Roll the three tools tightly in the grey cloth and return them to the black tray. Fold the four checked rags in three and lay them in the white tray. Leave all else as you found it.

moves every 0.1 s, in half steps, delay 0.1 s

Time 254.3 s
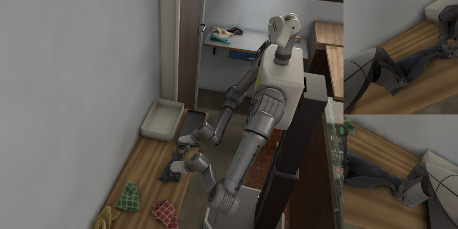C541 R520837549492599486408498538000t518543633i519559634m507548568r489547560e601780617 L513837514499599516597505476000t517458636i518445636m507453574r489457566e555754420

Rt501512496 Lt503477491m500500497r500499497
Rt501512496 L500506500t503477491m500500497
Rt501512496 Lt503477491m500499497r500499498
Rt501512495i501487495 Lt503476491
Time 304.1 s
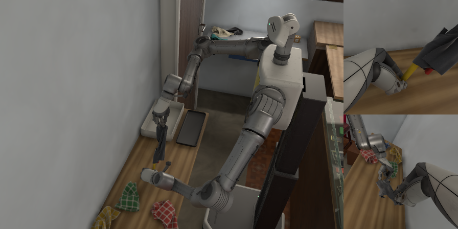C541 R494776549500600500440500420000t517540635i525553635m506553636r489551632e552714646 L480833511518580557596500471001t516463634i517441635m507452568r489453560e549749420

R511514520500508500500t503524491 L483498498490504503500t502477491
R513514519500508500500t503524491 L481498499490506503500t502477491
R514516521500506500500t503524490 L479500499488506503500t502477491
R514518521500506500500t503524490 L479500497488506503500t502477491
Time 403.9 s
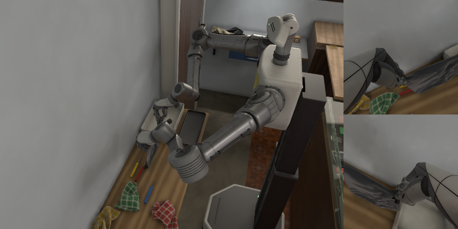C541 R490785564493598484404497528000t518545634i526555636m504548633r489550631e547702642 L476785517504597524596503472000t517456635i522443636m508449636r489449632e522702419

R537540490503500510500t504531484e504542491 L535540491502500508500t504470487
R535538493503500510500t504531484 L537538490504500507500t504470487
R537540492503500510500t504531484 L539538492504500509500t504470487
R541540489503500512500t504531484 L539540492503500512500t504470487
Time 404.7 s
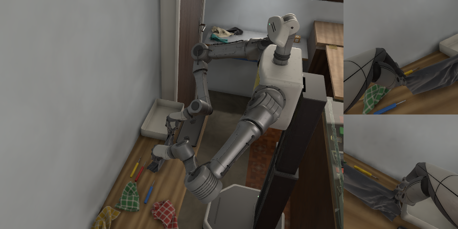C541 R505802559478597488406482528000t518545634i526555636m504548633r489550631e550722638 L491802512490595528594518472000t517456635i522443636m508449636r489449632e535722413

R537538492503500510500t504531484e514544482 L537538490503500510500t504470487e530538494
R539538490503500510500t504531484e513544480 L537538492504500509500t504470487e532538496
R537538490503500510500t504531484 L537536492504500507500t504471487
R537538490502500508500t504531484 L539536490502500508500t504471487
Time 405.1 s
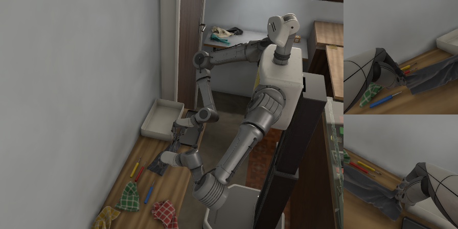C541 R513811557471595490407475527000t518545634i526555636m504548633r489550631e553732634 L499811510483594530593526473000t517456635i522443636m508449636r489449632e542730411

R537536492502500508500t504531484 L539536490503500510500t504470487
R539534492503500510500t504531484 L539536492503500510500t504471487
R539534492503500510500t504531484 L537534492502500508500t504471487
R539534490502500508500t504531484e536556486 L539534492502500508500t504471487
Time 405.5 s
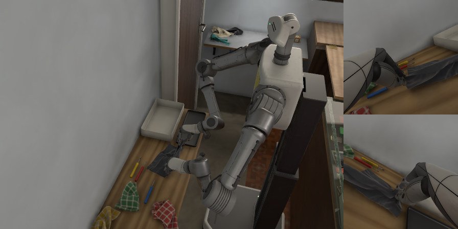C541 R521820555464593493409467527000t518545634i526555636m504548633r489550631e559745629 L507820508476592532591533473000t517456635i522443636m508449636r489449632e551740410

R541534489502500508500t504531484e541556489 L541534489503500510500t504471487e525524502
R545534490503500510500t504531484e551560489 L545532490503500510500t504471487
R547534490503500512500t504531484e555560488 L547534490503500510500t504471487
R551534489503500510500t504531484e561560488 L548534487503500510500t504471487
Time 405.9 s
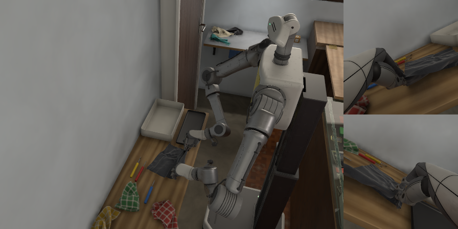C541 R530828552458591495412461526000t518545634i526555636m504548633r489550631e569758627 L516828505470589534588540474000t517456635i522443636m508449636r489449632e558745410

R550532487501500510500t504531484e560554486 L550530487503500510500t504471487
R546526488501500510500t504531484e556546485 L548526487502500508500t504471487
R543522489502500508500t504531484e553540488 L543522491502500506500t504471487
R535516493502500506500t504531484e545532492 L535516493502500506500t504471487
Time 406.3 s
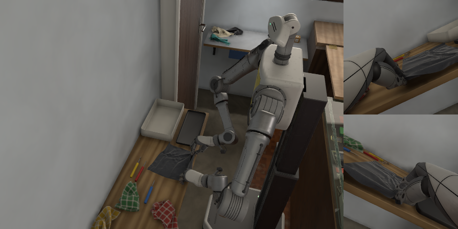C541 R539833549452588496414455525000t518545634i526555636m504548633r489550631e579767624 L525833502464586535585545475000t517456635i522443636m508449636r489449632e563749410

R531510494502500506500t504531484e536526495 L529510492t504471487
R526508495t504531484e532520496 L525508493501502504500t504471487
R522506496499500504500t504531484e528516497 L522506496t504471487
R518504497t504531484 L518504497501500502500t504471487
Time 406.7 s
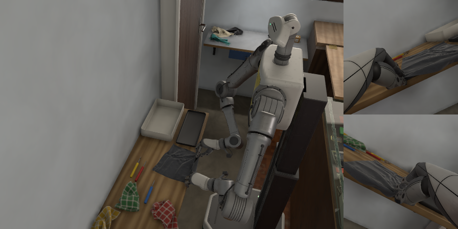C541 R545836547449586497416452525000t518545634i526555636m504548633r489550631e588773622 L531836501461585536584549475000t517456635i522443636m508449636r489449632e567751410

R514504498501500502500t504531484 L514502498t504471487
Rt504531484 Lt504471487
Rt504531484 Lt504471487
R502498499t504531484 Lt504471487
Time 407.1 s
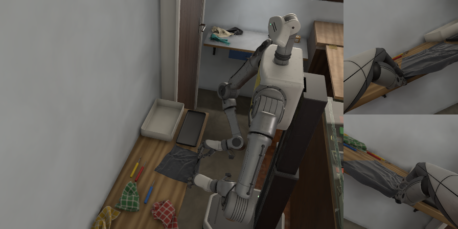C541 R547837547448585497417450525000t518545634i526555636m504548633r489550631e591774622 L534837500461584537583550475000t517456635i522443636m508448636r489449632e568752410

Rt504531484 L502498501501500502500t504471487
Rt504531484 Lt504471487
Rt504531484 Lt504471487
Rt504531484 Lt504471487
Rt504531484 Lt504471487
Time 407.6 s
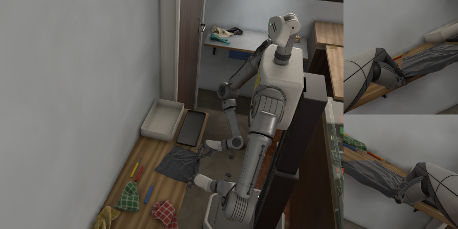C541 R548837546448585497417450525000t518545634i526555636m504548633r489550631e591774622 L534837500460584537583550475000t517456635i522443636m508448636r489449632e568752410

Rt503529485i494481491m501495497r500502500 Lt504471487
Rt501516492i497493497m502504500r500505500 Lt504471487
Rt498493499i499509500m502518503r500517502 Lt504471487
Rt497480501i500517500m501522502r500526503 Lt504471487
Rt496476502i499520500m501524503r500517500 Lt504471487
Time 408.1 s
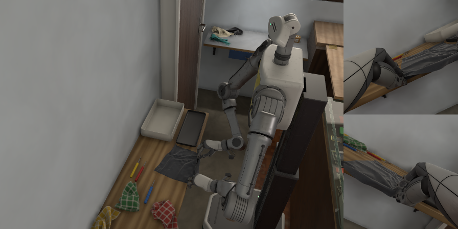C541 R548837547448585497417450525008t517540633i525564636m506563635r489567633e591774622 L534837500460584537583550475000t517456635i522443636m508448636r489449632e568752410

Rt497485501i499513499m501513500r500509498 Lt504471487
Rt499495500i499504499 Lt504471487
Lt504471487
Rt500501500 Lt504471487
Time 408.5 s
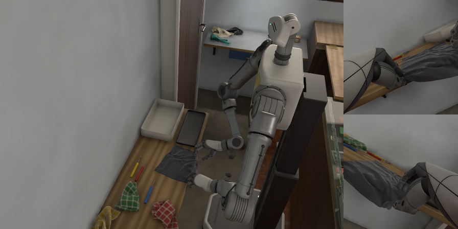C541 R548837547448585497417450525035t514525634i525576635m507576635r489576631e591774622 L534837500460584537583550475000t517456635i522443636m508448636r489449632e568752410

Lt504471487
Lt504471487
Lt504471487
Lt504471487
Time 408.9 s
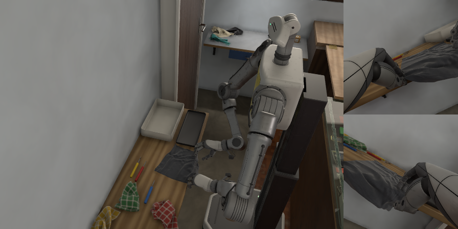C541 R548837547448585497417450525034t514526634i525576635m507576635r489576631e591774622 L534837500460584537583550475000t517456635i522443636m508448636r489449632e568752410

Lt504471487
Lt504471487
R502498501 Lt504471487
R511492501 Lt504471487
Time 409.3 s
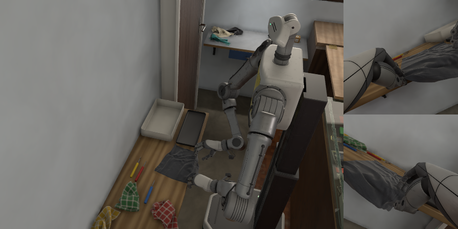C541 R548837547448585497417450525034t515526634i525576635m507576635r489576631e591774622 L534837500460584537583550475000t517456635i522443636m508448636r489449632e568752410

R522482498499500498500e517504508 Lt504471487
R528472495499500496500e530508513 Lt504471487
R526466497498500494500e524506514 Lt504471487
R511464501498500492500 Lt504471487
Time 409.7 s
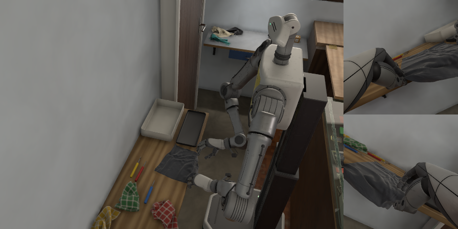C541 R552833546450587497416452525034t515526634i525576635m507576635r489576631e594775623 L534837500460584537583550475000t517456635i522443636m508448636r489449632e568752411

R493462506498500486500 L500498500t504471487
R478460510499502480500 Lt504471487
R469460514500504475500 Lt504471487
R463464516501504473500e468476519 Lt504471487
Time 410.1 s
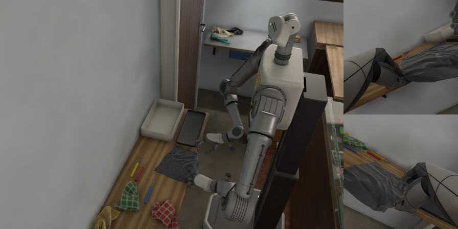C541 R550825547462592496411464526034t515526634i525576635m507576635r489576631e594773628 L534837500460584537583550475000t517456635i522443636m508448636r489449632e568752410

R460472515501502471500e463474516 Lt504471487
R453486519501502473500e465474516 Lt504471487
R445498521501502473500e464474514 Lt504471487
R440508522499502473500e464470512 Lt504471487
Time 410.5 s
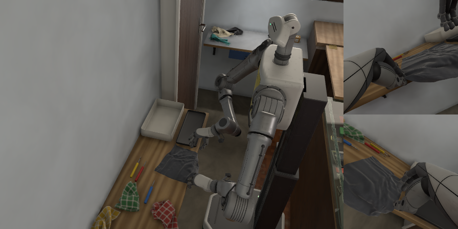C541 R540821551482598497405484528034t515526634i525576635m507576635r489576631e587768632 L534837500460584537583550475000t517456635i522443636m508448636r489449632e568752410

R430514525499500471500e459466511 Lt504471487
R428516525499500473500e458466507 Lt504471487
R432518524498500476500e461470502 Lt504471487
R443516519499500480500e468476498 Lt504471487
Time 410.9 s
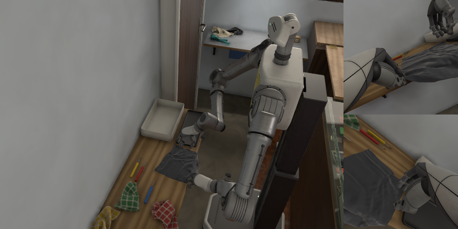C541 R526825556504600497404505528034t515526634i525576635m507576635r489576631e578761634 L534837500460584537583550475000t517456635i522443636m508448636r489449632e568752410

R457512516498500486500e474482496 Lt504471487
R476506511498500494500 Lt504471487
R493502506499500498500 Lt504471487
Lt504471487
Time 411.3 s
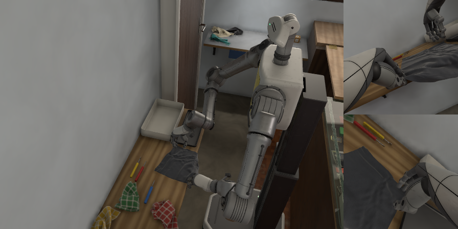C541 R518828559514599496405515528034t515526634i525576635m507576635r489576631e573757633 L534837500460584537583550475000t517456635i522443636m508448636r489449632e568752410

Lt504471487
Lt504471487
R502506501 Lt504471487
R502518501 Lt504471487
R502526501 Lt504471487
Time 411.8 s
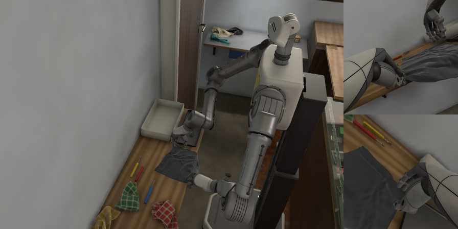C541 R518828559514599496405514528034t515526634i525576635m507576635r489576631e573757633 L534837500460584537583550475000t517456635i522443636m508448636r489449632e568752410

R502530501 Lt504471487
R502526501 Lt504471487
R502518499 Lt504471487
R498510501 Lt504471487
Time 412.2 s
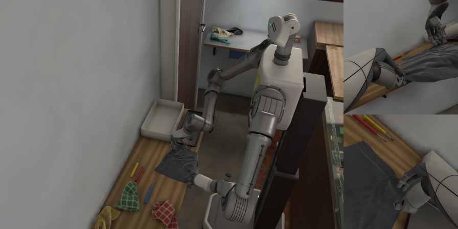C541 R518834559514599496405515528034t515526634i525576635m507576635r489576631e574760631 L534837500460584537583550475000t517456635i522443636m508448636r489449632e568752410

R492504500 Lt504471487
R486500502e488492493 Lt504471487
R482500503e486490493 Lt504471487
R480500503 Lt504471487
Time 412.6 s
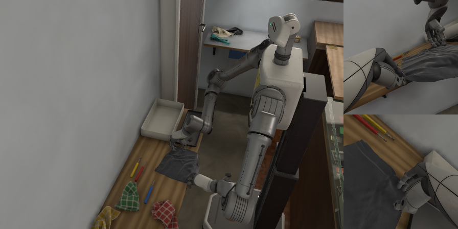C541 R516836559514599496405514528033t515526634i524574635m507576635r489576631e573760630 L534837500460584537583550475000t517456635i522443636m508448636r489449632e568752410

R480500501 Lt504471487
R480500501500498500500 Lt504471487
R478500502i501503500 Lt504471487
R478498504501498502500i501504501 Lt504471487
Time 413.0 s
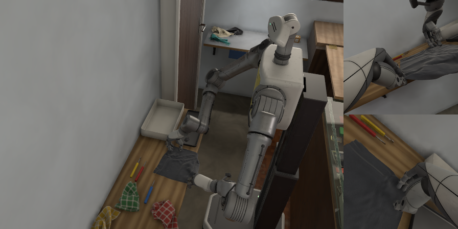C541 R511836559514599496405514527033t515526634i524574635m507576635r489576631e571758629 L534837500460584537583550475000t517456635i522443636m508448636r489449632e568752410

R478498504 Lt504471487
R480500503500498500500 Lt504471487
R484500502 Lt504471487
R488500501500498500500 Lt504471487
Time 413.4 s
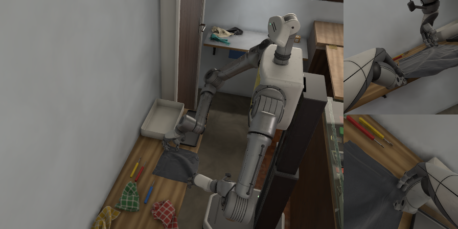C541 R506836559514599497404514526033t515526634i525575635m507576635r489576631e569757627 L534837500460584537583550475000t517456635i522443636m508448636r489449632e568752410

R492500500 Lt504471487
R496500501i500504501 Lt504471487
Lt504471487
Lt504471487
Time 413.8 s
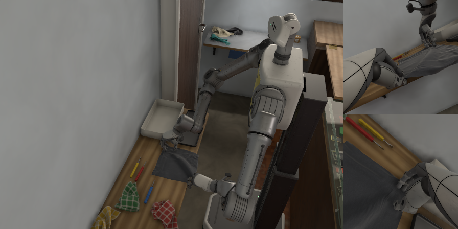C541 R504836559514599497404514525033t515526634i525575635m507576635r489576631e568756627 L534837500460584537583550475000t517456635i522443636m508448636r489449632e568752410

Lt504471487
Lt504471487
L502498499t504471487
L500498494t504471487
L500498492t504471487
Ri501503500 L498500492t504471487
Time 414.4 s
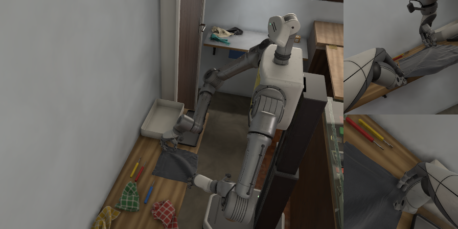C541 R503836559513599497404514525034t515526634i525576636m507576635r489576631e568756627 L533837499460584537583550475000t517456635i522443636m508448636r489449632e568752410

Lt504471487
Lt504471487
Lt504471487
Lt504471487
Lt504471487
Ri500503500 L502498499t502477490i500515494m498504497r500496500
Lt500495496i502502498m500492499r500488501
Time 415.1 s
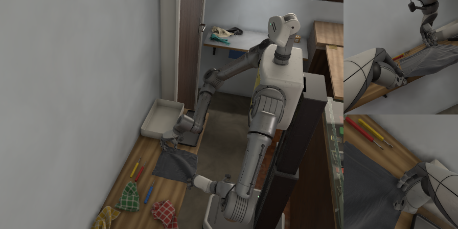C541 R504836559514599497404514525034t515526634i525576635m507576635r489576631e568756627 L533837498460584537583550475000t517456635i522443636m508448636r489449632e568751410

Lt498513499i502486499m500482500r500476502
Ri499502501 L502498501t497518499i501482500m500477501r500483500
Lt497519500i500482499m499484500r500492498
Lt499509500i500493499r500496498
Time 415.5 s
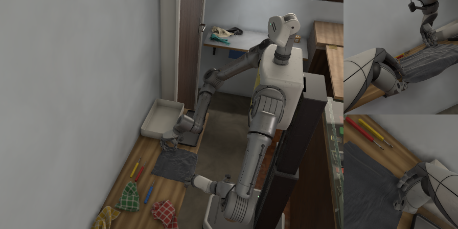C541 R504836559514599497404514525034t515526634i525576635m507576635r489576631e568756627 L533837498460584537583550475024t515469634i525429636m507428636r489428632e568751410

Li500499500m500499500
Lr500498500
Ri501501501 Lt500499500
hold
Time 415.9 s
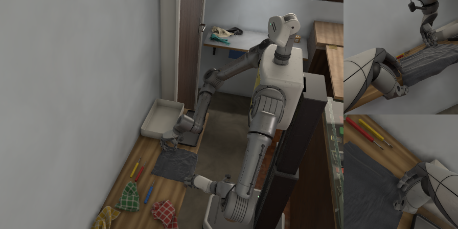C541 R503836559513599497404514525034t515526634i524576635m507576635r489576631e568756627 L533837498460584537583550475033t515474634i525425636m507425636r489425631e568751410

hold
hold
R504492501i500502500e493492506 L514488496498498499500i500502500m500502500r500501500
R505482503 L525480493t500497501i500503500m500503500r500503500
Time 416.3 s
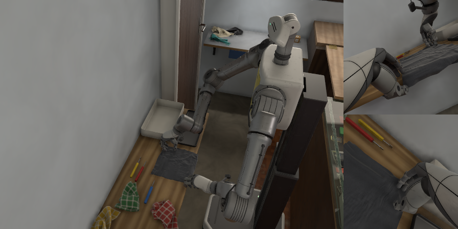C541 R504836559513599497404514525034t515526634i525576636m507576635r489576631e568756627 L533837498460584537583550475032t515473634i525426636m507425636r489425631e568751410

R505472505501500502500i500500499 L527474493495498497500t500495499i500504499m500502499
R510468506501500504500i500498499 L519468495493498496500t500500501i500501500m500502500r500501500
R517464510501500504500 L502458499492498492500t500499500i500501500m500501500
R523464515499502504500i500499500 L483454505489496489500t500492498i499505499m500503499
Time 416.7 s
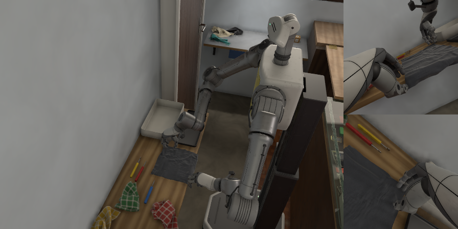C541 R505830560511599497404512525034t515526634i525576635m507576635r489576631e567755630 L538831496463587532585546475027t515471634i525429635m507428635r489428631e571748406

R533464522502504506500 L464448512486496485500t500499500i500499500m499500500e469468492
R542464524502504508500 L450446515485496483500i500498500m500499500e454466498
R546470525502502508500 L442456517485496483500e449472503
R549480522502502508500 L441468518487498483500e447480512
